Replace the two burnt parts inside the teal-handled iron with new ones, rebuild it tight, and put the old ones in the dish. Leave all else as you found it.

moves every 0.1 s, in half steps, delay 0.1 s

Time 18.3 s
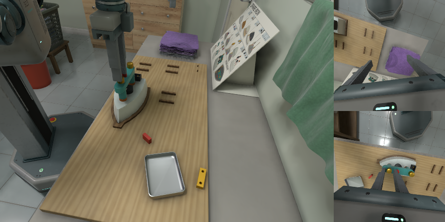C542 R466572364500600500533500595030e411489301 L499549478500600500472500596128e430497526

R497498502500646500500
R497498502500646500500
R497498502499642498500
R497510499499618498500
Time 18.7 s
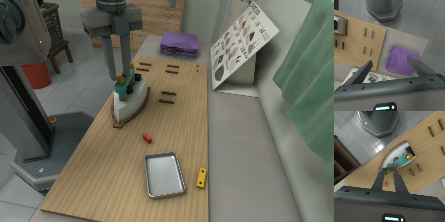C542 R466573364499600500590500543030e407478309 L499549478500600500472500596128e430497526

R497520499499588498500
R497520499502550499500
R498512501502524499500
hold
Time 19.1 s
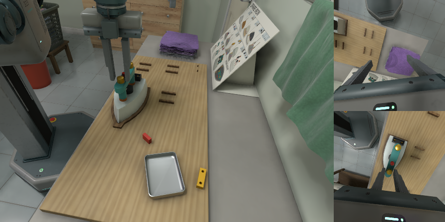C542 R466575364500600500600500497030e407473313 L499549478500600500472500596128e430497526

R497498502500502500470
hold
hold
hold
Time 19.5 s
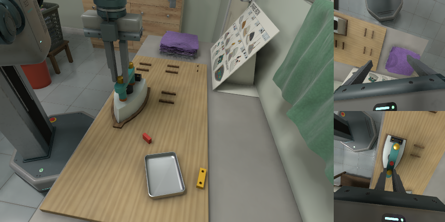C542 R466576364500600500600500495019e407473314 L499549478500600500472500596128e430497526

R497498502500492500500
R497498502500454500500
R497498502500408500500
R497498502500372500500
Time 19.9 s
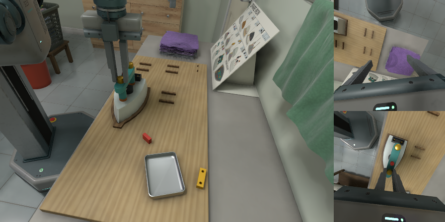C542 R466576364500600500599500514019e407476311 L499549478500600500472500596128e430497526

R497498502500354500500
R498498501500348500500
R498498501500346500500
R498498501500346500500
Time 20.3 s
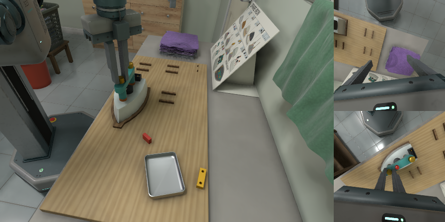C542 R466576364500600500559500581019e411487303 L499549478500600500472500596128e430497526

R498498501500346500500
R499498503500346500500
R499498503500346500500
R498498504500346500500
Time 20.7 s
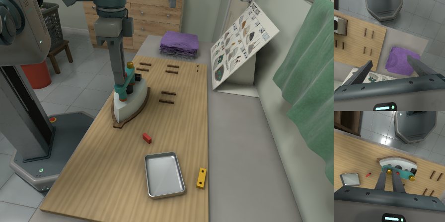C542 R466576364500600500480500598019e414497298 L499549478500600500472500596128e430497526

R498498504500346500500e522552482
R498498504500346500500
R498498504500346500500
R498498504500346500500
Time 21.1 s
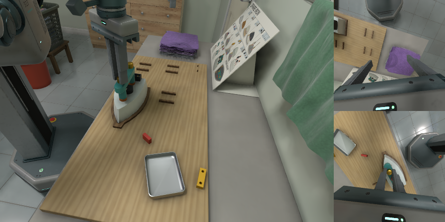C542 R466576363500600500409500542019e417504295 L499549478500600500472500596128e430497526

R498498504500346500500
R498498504500346500500
R498498504500346500500
R498498504500346500500e515532493
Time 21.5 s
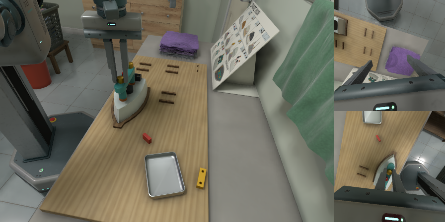C542 R466575363500600499408500460019e418509294 L499549478500600500472500596128e430497526

R498498504500346500500
R498498504501346502500
R498498504501346502500
R497498502501346502500
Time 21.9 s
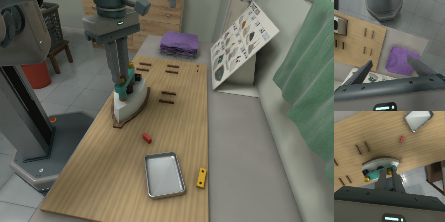C542 R467575364500600500468500405019e420513293 L499549478500600500472500596128e430497526

R497498502500344500500
R497498502500344500500e511520498
R497498502500352500500
R497498502500392500500
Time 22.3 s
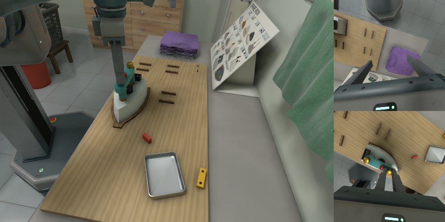C542 R467575364500600500539500408019e421516292 L499549478500600500472500596128e430497526

R497498502500438500500
hold
hold
hold
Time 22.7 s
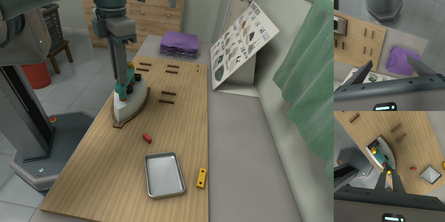C542 R467575364500600500562500422019e421516292 L499549478500600500472500596128e430497526

hold
R497498502500500500510
hold
hold
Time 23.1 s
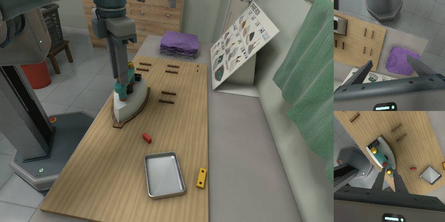C542 R466575364500600500563500422029e421516292 L499549478500600500472500596128e430497526

hold
R498490501500508500500
R498480501500524500500
R498474501500554500500
R497480502500590500500
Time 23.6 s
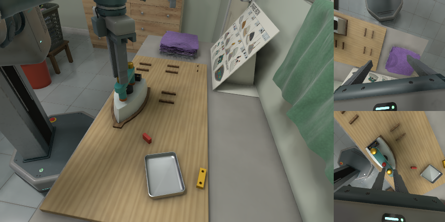C542 R467574364500600500554500416029e421515293 L499549478500600500472500596128e430497526

R497488502500618500500e496484505
R497494502500636500500e498488504
R498496501500642500500
R498496501500646500500
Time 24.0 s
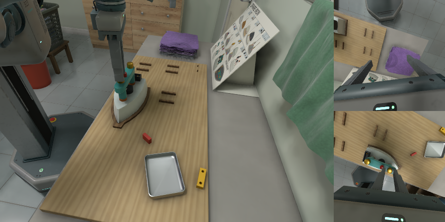C542 R466572364500600500490500401029e420513293 L499549478500600500472500596128e430497526

R498498501500646500500
R496498500500646500500
R496498500500646500500
R496498500500646500500e493476507
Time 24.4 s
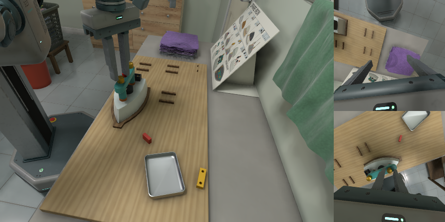C542 R466572364500600501422500437029e418509293 L499549478500600500472500596128e430497526

R498496501500646500500
R498498501500646500500
R498498501498646501500e493468511
R498498501498646501500
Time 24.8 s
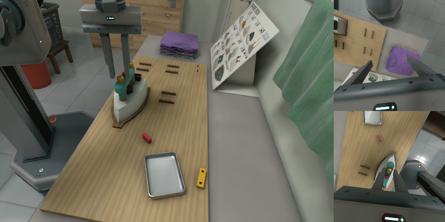C542 R466572364500600500401500512029e416505295 L499549478500600500472500596128e430497526

R497496502500646500500
R497496502500646500500
R497496502500646500500
R498498501500646500500e487454520
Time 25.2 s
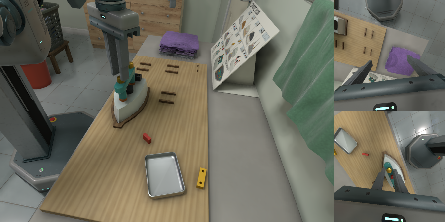C542 R466572364500600500439500579029e414499297 L499549478500600500472500596128e430497526

R498498501500646500500
R498498501500646500500
R497498499500646500500
R497496499500646500500
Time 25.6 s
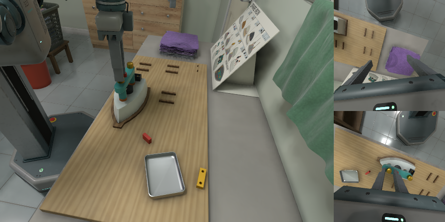C542 R466573364500600500513500599029e411490301 L499549478500600500472500596128e430497526

R497496502500646500500
R497496502500646500500
R498498501499646498500
R498498501499646498500
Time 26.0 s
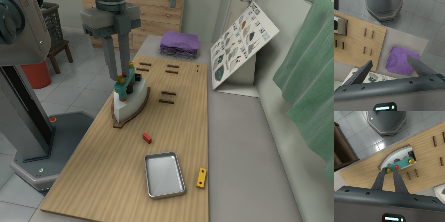C542 R466572364500600500580500560029e407479308 L499549478500600500472500596128e430497526

R498504501499630498500e492450545
R498514501500604500500e504484518
R497520499500568500500e513504502
R497516499500538500500
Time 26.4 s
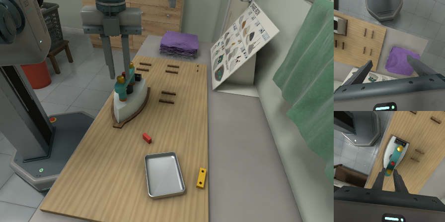C542 R466575364500600500600500499029e406474313 L499549478500600500472500596128e430497526

hold
hold
R497498502500500500471
hold
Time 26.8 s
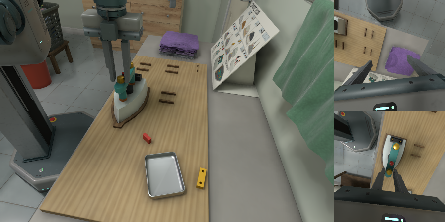C542 R466575364500600500600500495019e407474313 L499549478500600500472500596128e430497526

hold
hold
R498498501500474500500
R497498502500430500500
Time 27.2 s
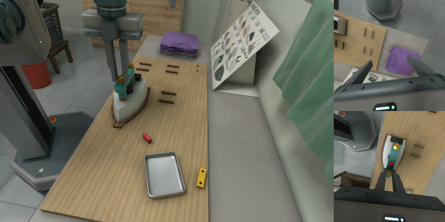C542 R466575364500600500600500497019e407474313 L499549478500600500472500596128e430497526

R498498501500388500500
R498498501502362499500
R498498501500350500500
R498498501500346500500
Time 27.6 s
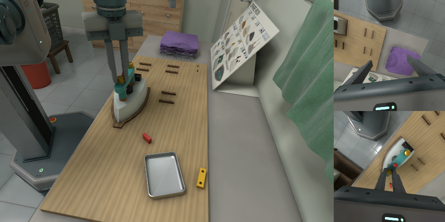C542 R466575364500600500581500559019e409484305 L499549478500600500472500596128e430497526

R498498501500346500500
R498498501500346500500
R498498501500346500500
R499498503500346500500
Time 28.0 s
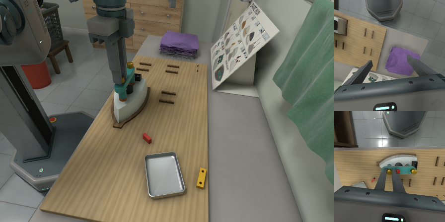C542 R466575364500600500511500599019e413495299 L499549478500600500472500596128e430497526

R499498503500346500500
R499498503500346500500
R499498503500346500500
R498498504500346500500e519544486
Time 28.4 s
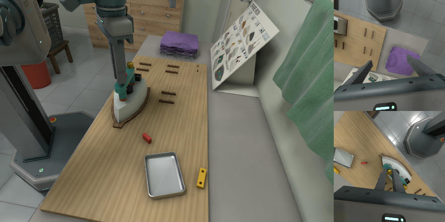C542 R466575363500600500433500574019e416502296 L499549478500600500472500596128e430497526

R498498504500346500500
R498498504500346500500
R498498504500346500500
R498498504500346500500
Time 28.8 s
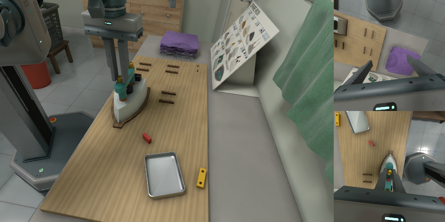C542 R466575363500600499400500500019e418508294 L499549478500600500472500596128e430497526

R498498504501346502500
R498498504501346502500e513528494
R498498504501346502500
R496498505500346500500
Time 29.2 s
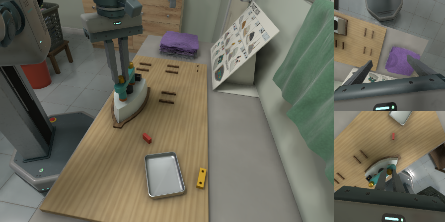C542 R467575363500600500433500426019e419512293 L499549478500600500472500596128e430497526

R495498503500346500500
R495498503500346500500
R497498502500346500500e511520498
R497498502500346500500
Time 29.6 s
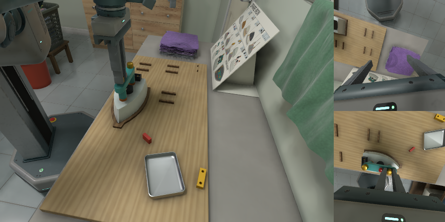C542 R467575364501600500509500400019e420515293 L499549478500600500472500596128e430497526

R497498502500372500500
R497498502500416500500
R497498502500458500500
hold
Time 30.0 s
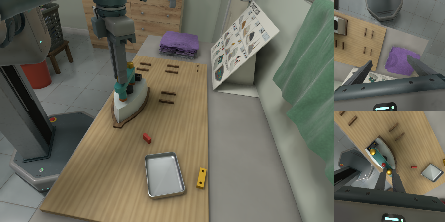C542 R467575364500600500561500421019e421516292 L499549478500600500472500596128e430497526

hold
hold
R497498502500500500510
hold
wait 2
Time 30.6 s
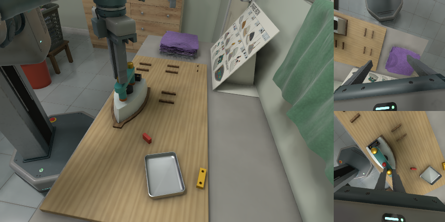C542 R466575364500600500563500422028e421516292 L499549478500600500472500596128e430497526

hold
hold
R498496501500502500500
R498488501500516500500
R498478501500536500500
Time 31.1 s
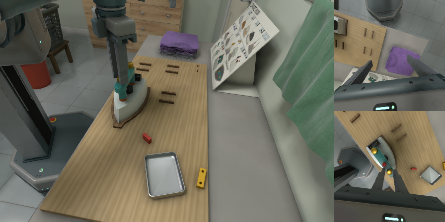C542 R466575364500600500561500421029e421516292 L499549478500600500472500596128e430497526

R497478502500574500500e499486506
R497484502500608500500e499484506
R496492500500634500500e497484507
R497496499500646500500e496484505
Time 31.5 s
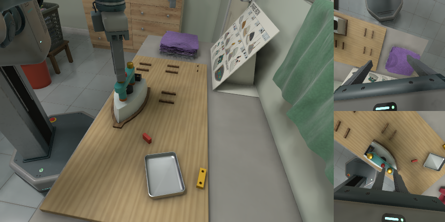C542 R466572364500600500517500402029e420514293 L499549478500600500472500596128e430497526

R498498501500650500500
R498498501500652500500
R498496501500652500500
R497496502500652500500e495476508
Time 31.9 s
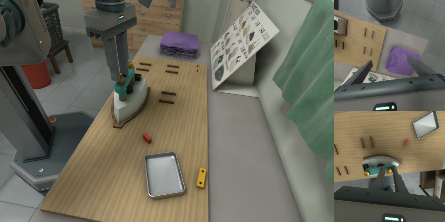C542 R467572364500600500440500420029e419511293 L499549478500600500472500596128e430497526

R497498502500652500500
R496498500500652500500
R498498501500652500500
R498498501500652500500e490468511
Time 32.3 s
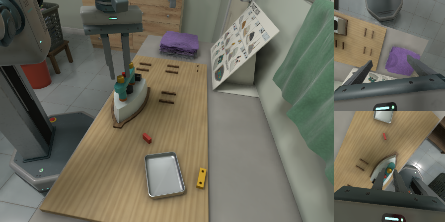C542 R466572364500600500401500490029e417507294 L499549478500600500472500596128e430497526

R498498501500652500500
R498496501500652500500
R496496500500654500500
R497496502500654500500e487458517
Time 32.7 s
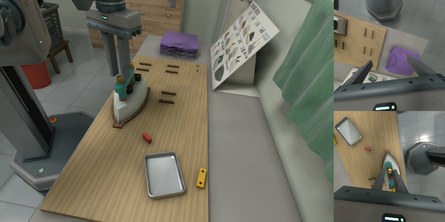C542 R466572364500600500432500574029e415501296 L499549478500600500472500596128e430497526

R497498502500652500500
R498498501500652500500
R498498501500652500500
R498496501500652500500
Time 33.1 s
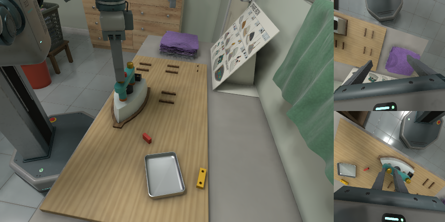C542 R466572364500600500509500600029e412493299 L499549478500600500472500596128e430497526

R496496500500652500500
R497496499500652500500
R497498499500652500500
R498500501502648499500
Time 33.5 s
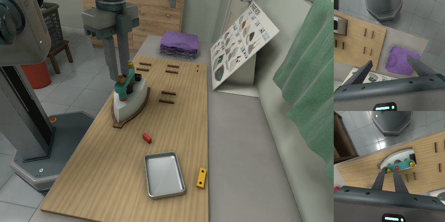C542 R466572364500600500572500569029e408482306 L499549478500600500472500596128e430497526

R498508501499622498500
R497518502499590498500
R497516502500552500500
hold
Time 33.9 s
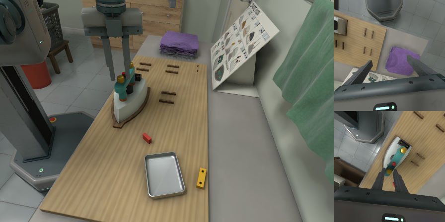C542 R466575364500600500598500519029e407474313 L499549478500600500472500596128e430497526

hold
R497500499500502500470
hold
hold
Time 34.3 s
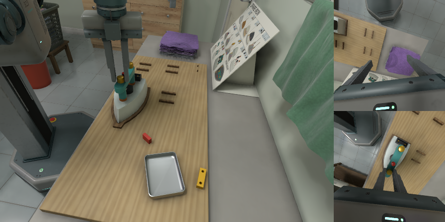C542 R466575364500600500599500515020e407474313 L499549478500600500472500596128e430497526

hold
R498498501499492498500
R498498501499454498500
R498498501499412498500
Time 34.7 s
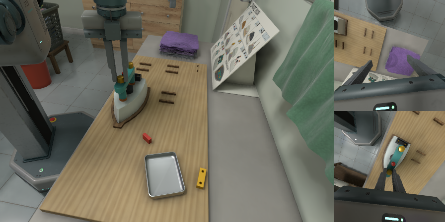C542 R466575364500600500597500526020e407475312 L499549478500600500472500596128e430497526

R498498501500376500500
R498498501500360500500
R498498501500354500500
R498498501502352499500
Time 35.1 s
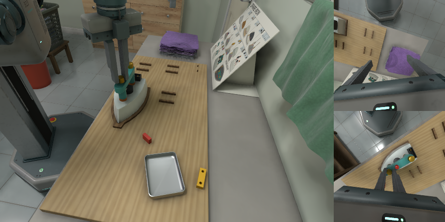C542 R466575364500600500562500578020e410485304 L499549478500600500472500596128e430497526

R498498501500352500500
R499498503500352500500
R499498503500352500500
R499498503500352500500
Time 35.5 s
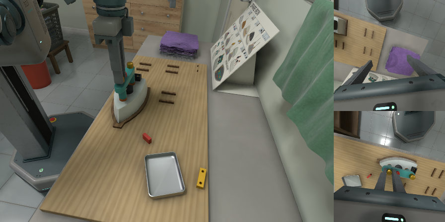C542 R466575364500600499486501599020e413495299 L499549478500600500472500596128e430497526

R499498503500352500500
R498498504500352500500
R498498504500352500500e520548483
R498498504502352499500
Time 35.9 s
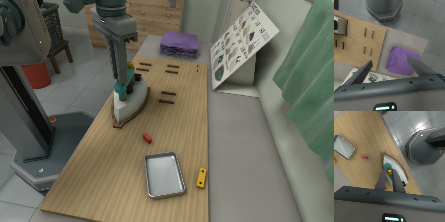C542 R466575363500600499419501559020e416502296 L499549478500600500472500596128e430497526

R498498504503352501500
R498498504501352502500
R498498504500352500500
R498498504500350500500
